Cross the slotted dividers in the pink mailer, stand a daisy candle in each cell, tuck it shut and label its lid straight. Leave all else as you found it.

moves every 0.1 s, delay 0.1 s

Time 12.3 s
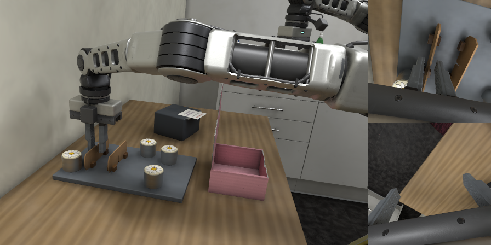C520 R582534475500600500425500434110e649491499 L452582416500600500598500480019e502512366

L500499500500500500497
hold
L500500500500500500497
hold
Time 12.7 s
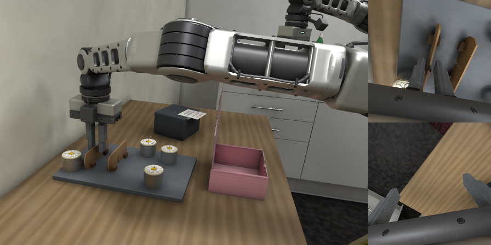C520 R582534475500600500425500434110e649491499 L452582416500600500598500480013e502512366

L500500500500500500497
hold
L500500500500500500497
hold
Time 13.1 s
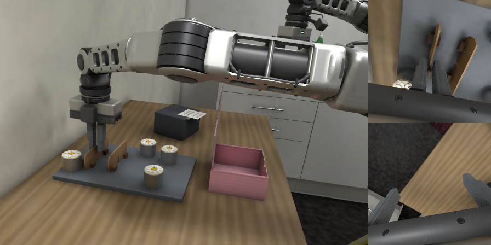C520 R582534475500600500425500434110e649491499 L452582416500600500598500480004e502512366

L500500500500500500497
hold
hold
hold
L500489500
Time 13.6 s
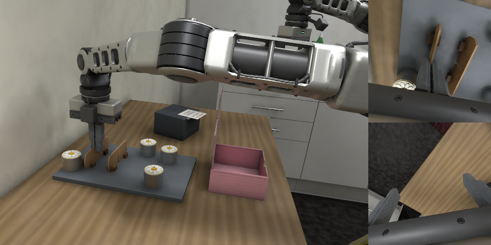C520 R582534475500600500425500434110e649491499 L452582416500600500598500480002e502512366

L501476500500500500506
L506463499e501478493
L514456498
L527457497
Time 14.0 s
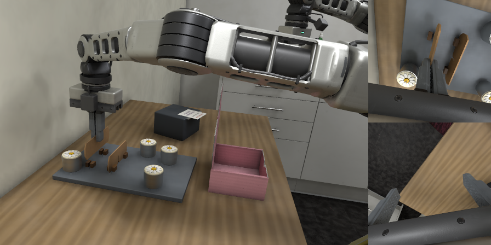C520 R582534475500600500425500434110e649491499 L453573416500600500598501480002e502507364

L537463496499499499500
L542467495
L544468495
L545468495
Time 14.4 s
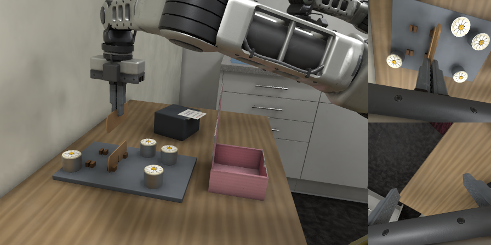C520 R582534475500600500425500434110e649491499 L467556415499600500598500481002e504498353

L545468495
L545469495500499499500
L545469495
L546470495e507485491
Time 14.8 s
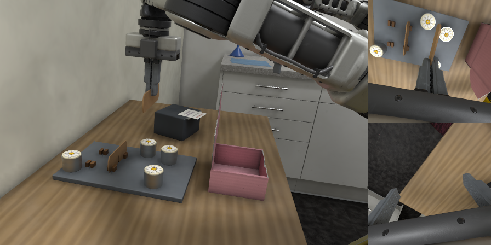C520 R582534475500600500425500434110e649491499 L487542414499600500598501482002e506493345

L547471495
L548473494
L549476493
L550480493500499499500
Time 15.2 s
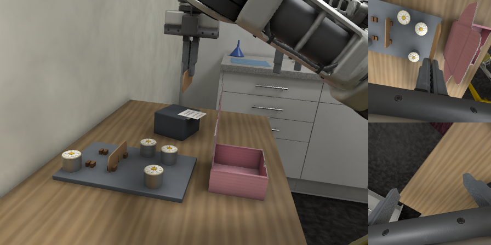C520 R582534475500600500425500434110e649491499 L507529412499600500598501482002e510487341

L551485492
L550499491
L547515491e504492501
L537533493e500499502
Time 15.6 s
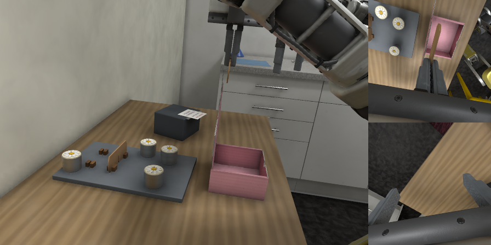C520 R582534475500600500425500434110e649491499 L529524410499600500598501483002e512482341

L525546496e496506505
L515552498500499499500
L509553499
L505552499
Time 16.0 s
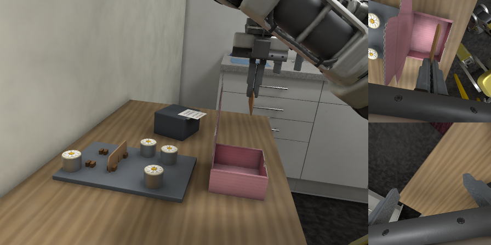C520 R582534475500600500425500434110e649491499 L541541408500600500599500483002e511484343

L503549499e493514511
L501538500e495510510
L500525500e497507507
L500512500
